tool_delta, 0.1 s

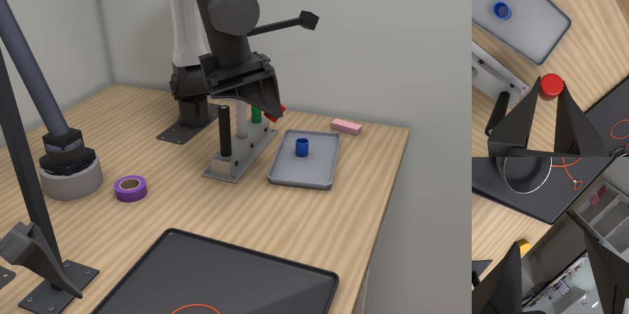R -183 333 289, 69 71 -14, 63 -50 60, 75. L 51 319 698, 23 97 -9, 19 -14 -97, 23. Camera 458, -2 50 86, 100 4 0

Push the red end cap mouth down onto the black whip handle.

R500500500 L495486485501512510490
